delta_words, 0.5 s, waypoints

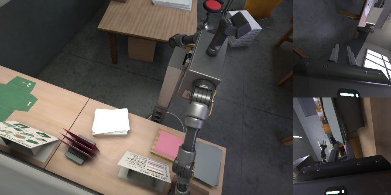R 404 1299 172, 58 34 74, -21 94 -26, 22. L 719 1177 919, 81 50 -30, 47 -86 -18, 22. Base. Camera 1386, 7 85 52, 100 -8 0

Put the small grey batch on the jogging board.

R right 10 up 15 away 3 L right 0 B500500500
